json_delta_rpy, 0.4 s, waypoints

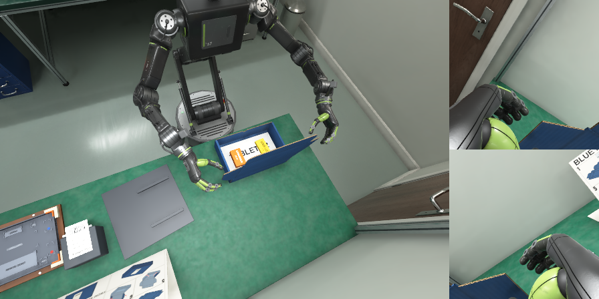R 714 -237 1021, 46 83 -32, 87 -49 0, 50, tips 15 15 124, 21 79 125, 4 79 125, -12 80 122, -27 82 109. L 701 216 1022, 46 -84 -30, -88 -48 1, 50, tips 15 -14 125, 21 -79 126, 4 -79 125, -12 -80 122, -28 -82 109. Base. Camera 874 -361 1740, -32 24 -92, 38 92 10

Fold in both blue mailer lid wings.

{"right": {"position": {"x": 2.4, "y": 43.5, "z": -0.4}, "rotation": {"roll": -0.3, "pitch": -0.1, "yaw": 4.8}, "thumb": {"thumb_x": 0.1, "thumb_y": -0.3, "thumb_z": 0.0}, "index": {"index_x": 0.0, "index_y": 0.2, "index_z": 0.0}, "middle": {"middle_x": 0.0, "middle_y": 0.1, "middle_z": 0.0}, "ring": {"ring_x": 0.0, "ring_y": -0.2, "ring_z": 0.0}, "little": {"little_x": 0.0, "little_y": -0.2, "little_z": 0.0}}, "left": {"position": {"x": 10.8, "y": -42.4, "z": 0.3}, "rotation": {"roll": 0.3, "pitch": -0.2, "yaw": -4.7}, "grip": 0.51, "thumb": {"thumb_x": 0.1, "thumb_y": 0.0, "thumb_z": 0.0}, "middle": {"middle_x": 0.0, "middle_y": 0.8, "middle_z": 0.0}, "ring": {"ring_x": 0.0, "ring_y": -0.3, "ring_z": 0.1}, "little": {"little_x": -0.1, "little_y": 0.0, "little_z": 0.0}}}
